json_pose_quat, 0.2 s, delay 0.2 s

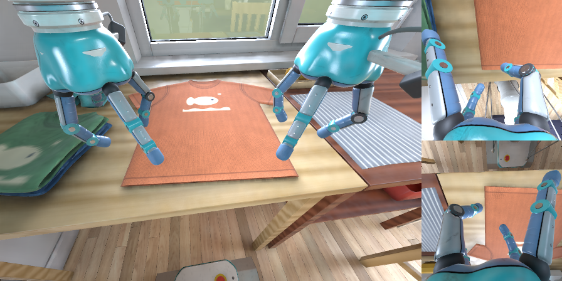R 325 -182 106, -1 0 -100, 73 68 0, 46, tips 0 -30 123, 94 0 111, 0 30 123, -92 0 112. L 350 95 104, -1 1 -100, 63 -78 -1, 45, tips 0 29 123, 94 0 110, 0 -29 123, -94 0 110. Base. Head -8 45. Camera 158 -12 255, 70 -10 -71, -14 -99 0
{"right": {"position": [0.325, -0.182, 0.106], "rotation": [0.004, -0.400, -0.917, -0.001], "gripper": 0.046, "thumb": [0.000, -0.030, 0.123], "index": [0.094, 0.000, 0.111], "middle": [0.000, 0.030, 0.123], "ring": [-0.092, 0.000, 0.112]}, "left": {"position": [0.350, 0.095, 0.104], "rotation": [0.004, -0.942, -0.335, 0.004], "gripper": 0.045, "thumb": [0.000, 0.029, 0.123], "index": [0.094, 0.000, 0.110], "middle": [0.000, -0.029, 0.123], "ring": [-0.094, 0.000, 0.110]}, "base": [0.000, 0.000, 0.000], "head": [-0.140, 0.785]}

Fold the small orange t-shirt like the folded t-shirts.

{"right": {"position": [0.317, -0.177, 0.075], "rotation": [0.004, -0.416, -0.909, 0.000], "gripper": 0.045, "thumb": [0.000, -0.029, 0.123], "index": [0.096, 0.000, 0.109], "middle": [0.000, 0.029, 0.123], "ring": [-0.095, 0.000, 0.109]}, "left": {"position": [0.342, 0.098, 0.072], "rotation": [0.004, -0.938, -0.346, 0.004], "gripper": 0.047, "thumb": [0.000, 0.030, 0.123], "index": [0.097, 0.000, 0.109], "middle": [0.000, -0.030, 0.123], "ring": [-0.097, 0.000, 0.107]}, "head": [-0.142, 0.783]}
